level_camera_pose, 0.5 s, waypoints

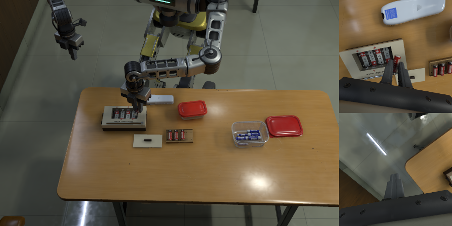R -429 1079 1211, 0 100 0, 89 0 -46, 0. L -143 1150 972, 1 100 0, 91 -1 -42, 13. Base. Camera 1755, -1 77 64, 100 1 0
R393770553500600500589500454000 L464787493501600500591499458013 B500500500

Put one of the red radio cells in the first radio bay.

L458789495500600500600500499000
